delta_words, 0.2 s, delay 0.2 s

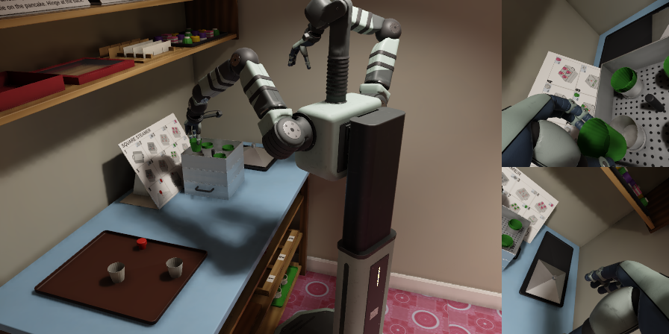R 183 345 1714, 0 100 -1, -66 1 75, 81, tips 13 -10 103, 18 89 104, 3 90 105, -11 90 102. L -240 618 1632, -1 100 0, 45 0 -89, 44, tips 13 -10 105, 20 -67 105, 5 -67 106, -9 -34 54. Base. Camera 863, -1 42 91, 100 3 0

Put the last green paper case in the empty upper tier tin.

R right 0 L right 2 down 28 away 26 cw 3 close 15t500497500i500502500m500502499r500500500 B500500500
